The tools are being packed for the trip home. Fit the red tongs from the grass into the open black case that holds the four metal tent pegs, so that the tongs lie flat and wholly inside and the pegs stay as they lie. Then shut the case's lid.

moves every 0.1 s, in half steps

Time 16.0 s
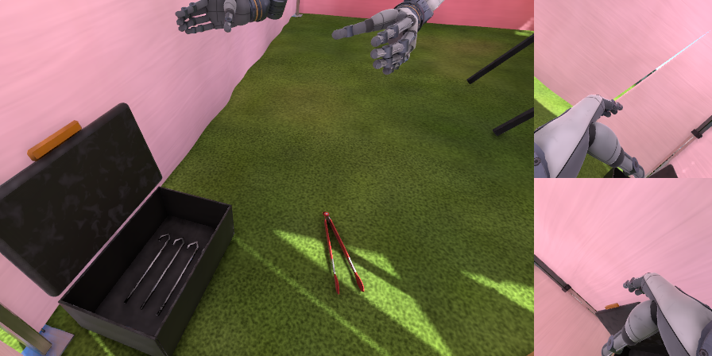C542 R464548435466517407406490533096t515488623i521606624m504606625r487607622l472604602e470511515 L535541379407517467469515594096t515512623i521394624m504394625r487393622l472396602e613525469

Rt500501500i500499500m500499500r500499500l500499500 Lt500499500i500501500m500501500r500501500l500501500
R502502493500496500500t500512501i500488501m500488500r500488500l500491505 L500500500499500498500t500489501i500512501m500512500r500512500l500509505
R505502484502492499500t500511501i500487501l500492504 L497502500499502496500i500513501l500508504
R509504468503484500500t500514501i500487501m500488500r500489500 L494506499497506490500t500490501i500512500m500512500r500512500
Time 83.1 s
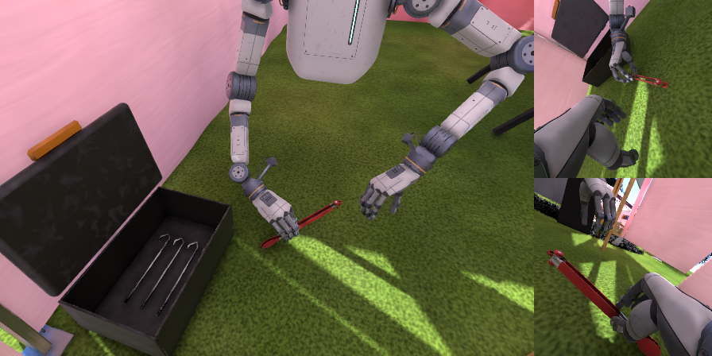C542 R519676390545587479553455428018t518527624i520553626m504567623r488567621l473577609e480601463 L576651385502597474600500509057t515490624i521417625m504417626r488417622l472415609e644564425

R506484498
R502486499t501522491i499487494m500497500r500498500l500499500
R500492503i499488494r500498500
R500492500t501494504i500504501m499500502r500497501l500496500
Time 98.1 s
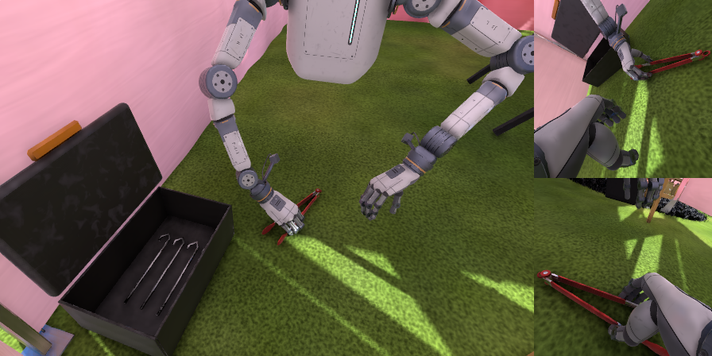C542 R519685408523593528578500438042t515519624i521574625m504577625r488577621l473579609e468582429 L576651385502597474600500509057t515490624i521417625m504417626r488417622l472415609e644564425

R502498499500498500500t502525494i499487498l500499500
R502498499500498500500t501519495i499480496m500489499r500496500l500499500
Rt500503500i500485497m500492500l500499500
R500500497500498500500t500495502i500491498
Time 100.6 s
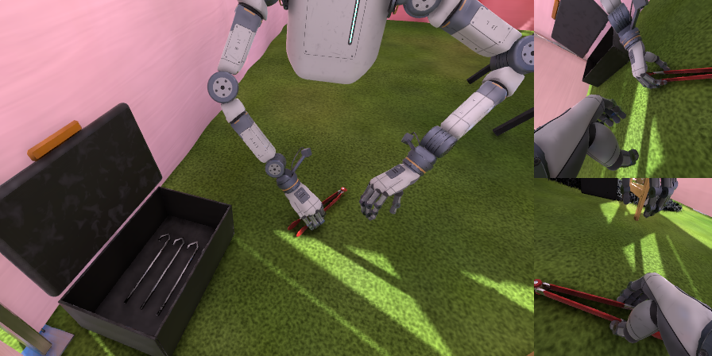C542 R539685412528593522561500421031t515522625i521566626m504569625r488573621l473580609e470591441 L576651385502597474600500509057t515490624i521417625m504417626r488417622l472415609e644564425

R500500500500496500500t503526492i499489496m500494498
R500500500500496500500t502519493i500488496m501493497r500498500
R502498499500496500500t500507498m500494499r500498500
R500500500500496500500t499498501i500493498m500498500
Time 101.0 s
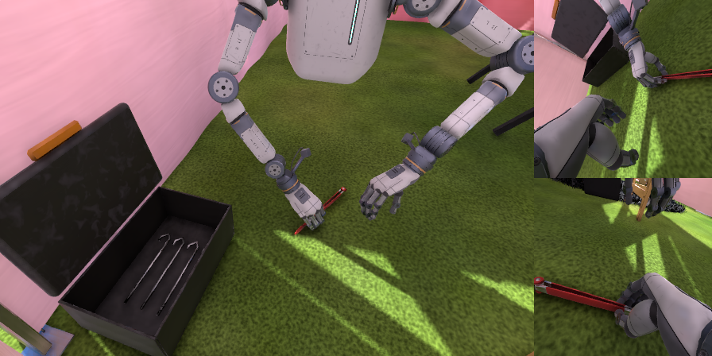C542 R539685412528593523563500423007t517540621i521561624m504563623r488570621l473581609e470590439 L576651385502597474600500509057t515490624i521417625m504417626r488417622l472415609e644564425

R499500498500496500500t499501500i500492498m500498500
R499500498500494500500t500508497m500498499r500498500
R502498499t501512495
R501498502500498500500t501510497m500497500
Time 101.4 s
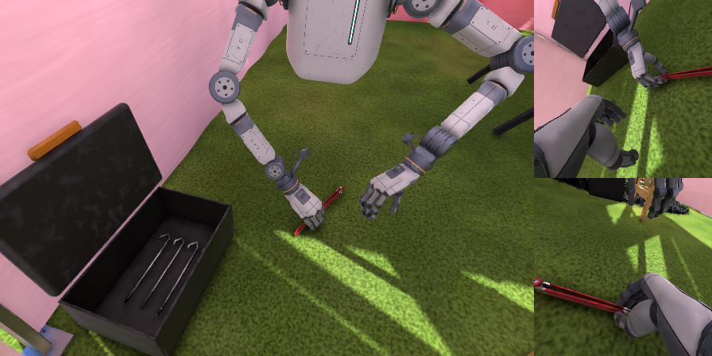C542 R539685412527593523566500425007t516537622i521558624m504561623r488568621l473581609e471589437 L576651385502597474600500509057t515490624i521417625m504417626r488417622l472415609e644564425

Rt500505499i499495499r500499500
R499500498t500507498i499493498m500496499r500498500
Rt501511496i499491497
Ri500492497r500498500
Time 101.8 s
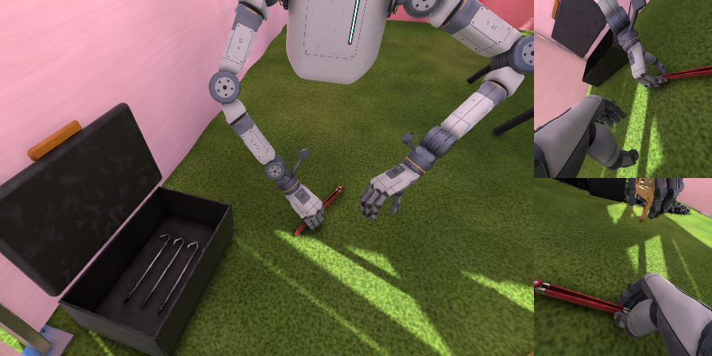C542 R539685412527593523566500425007t515537622i521558624m504560624r488566621l473581609e471589437 L576651385502597474600500509057t515490624i521417625m504417626r488417622l472415609e644564425

Rt501513496i500491497m501495499r500498500
R500494500
R500488500m500495498r500498500
R500478500i499490497m500494498
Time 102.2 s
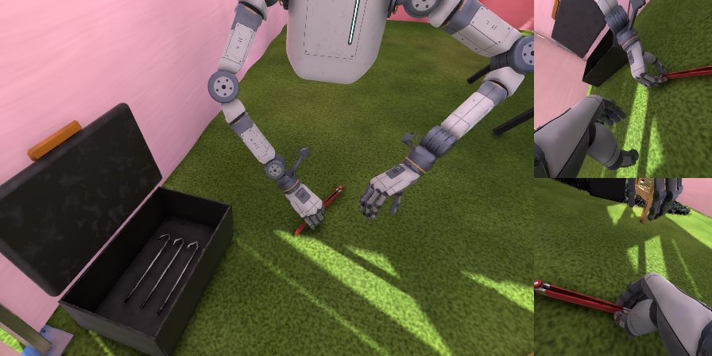C542 R539684412527593523566500425006t516538623i521558624m504560624r488564621l473581609e470589437 L576651385502597474600500509057t515490624i521417625m504417626r488417622l472415609e644564425

R500470500t501513495m500494497r500498500
R497458500t501515494i499489496m500494497r500498499
R494450499t501518493i499487495m500493497r500497499
R489444498502502499500t502521491i499486494l500499500
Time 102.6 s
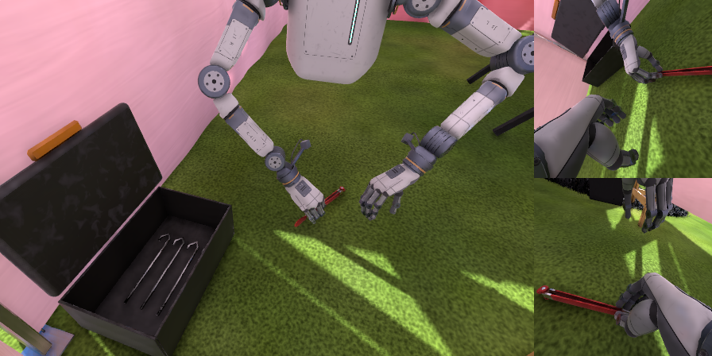C542 R538675412527593523566500425000t515542621i520552623m504559624r488562620l473581609e464585436 L576651385502597474600500509057t515490624i521417625m504417626r488417622l472415609e644564425

R483442497502506499500t503520490i500491496
R479452498500508500500t504518491i500489496m500497500r500499500
R480458497500510500500r500499500
R484470499500508500500t501492505i500500502m500501503r500498501l500496500
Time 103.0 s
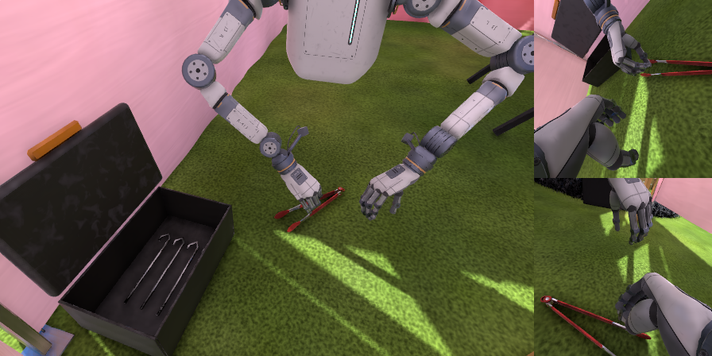C542 R535664411528593522562500421000t514547620i521553624m504553623r488560620l473580609e455579439 L576651385502597474600500509057t515490624i521417625m504417626r488417622l472415609e644564425

R490480500500506500500t501492505i500499502m500500503r500498501
R494492499t501495504i500498501m500499502r500497501l500496500
Rt500501502i500497500m500496501r500496500l500496500
Rt501504499i500496499m500498500r500493500l500491500
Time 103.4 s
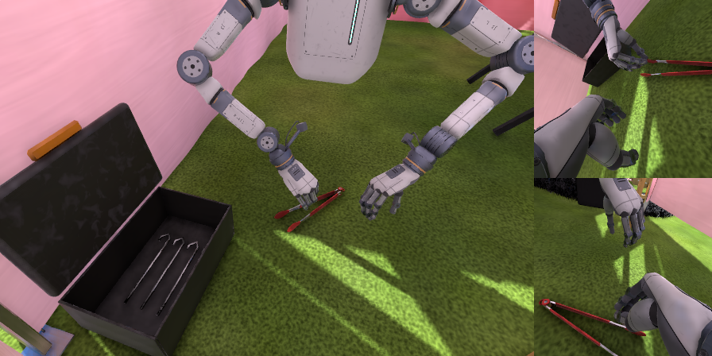C542 R533662411529593521559500419000t515540625i521552626m504553625r488557621l473575609e453578441 L576651385502597474600500509057t515490624i521417625m504417626r488417622l472415609e644564425

R500500500t502515494i499490496m501496498l501485500
R500502500t501507496i500497498m500503499r499501501l500490501
R501504502t500486501i501516502m500516502r499514502l499508502
R501506504498500501500t501471502i501529501m500534501r500533501l497524500
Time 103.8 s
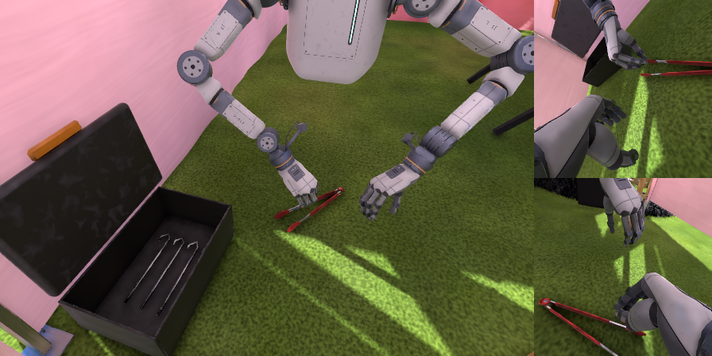C542 R533662411529593521559500420000t515542623i521554626m504555625r487556622l472565611e453578441 L576651385502597474600500509057t515490624i521417625m504417626r488417622l472415609e644564425

R501510504t501465502i501530501m500528501r500528500l500522499
R501514504500502503500t500473500i499519499r501518499l501513498
R501514504498502504500i499513498m500510499r500510498l502506498
R502514506l501504499
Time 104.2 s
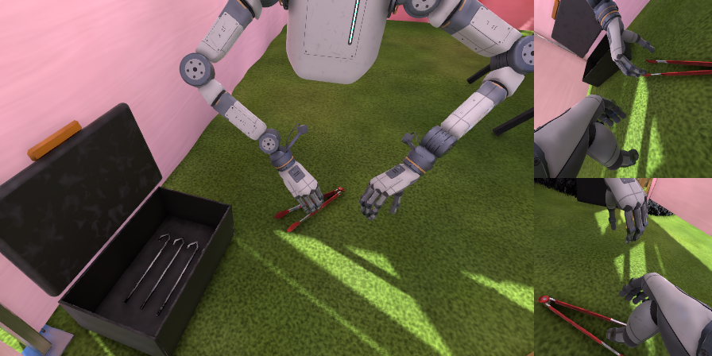C542 R533665412527594520559500419062t515507625i521584626m504584626r487585622l472588610e454581443 L576651385502597474600500509057t515490624i521417625m504417626r488417622l472415609e644564425

R502516506498500501500r500504499
R504516505498500501500
R502516506498500504500
R500514507498502504500
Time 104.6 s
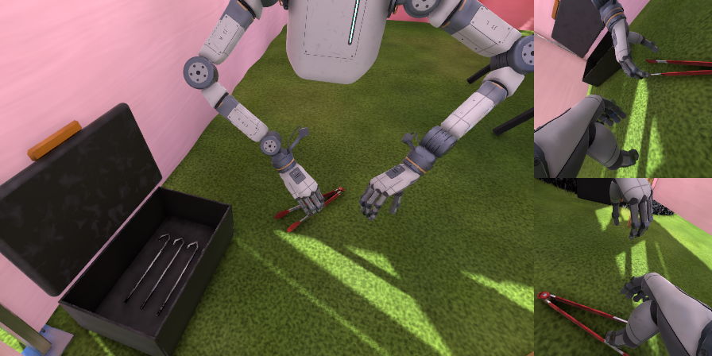C542 R534668413526595518559500419069t515505625i521589625m504589625r487589621l472591609e456583445 L576651385502597474600500509057t515490624i521417625m504417626r488417622l472415609e644564425

R502514506
R501516504498500504500
R501516504
R502516506498500501500
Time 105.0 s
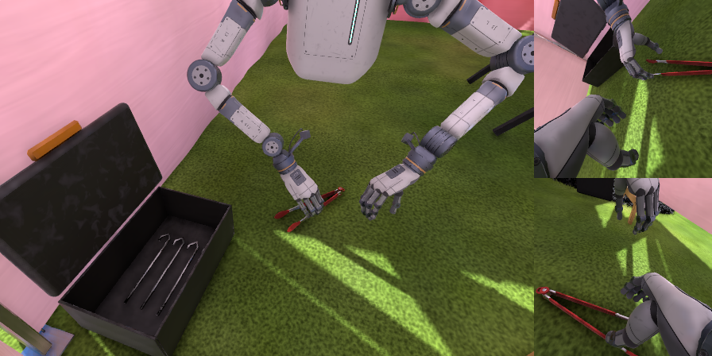C542 R534672415523596517558500419069t515505625i521589625m504589625r487589621l472591609e458586447 L576651385502597474600500509057t515490624i521417625m504417626r488417622l472415609e644564425

R502516506497502502500
R502516506498502504500
R502514506
R502514506498500501500
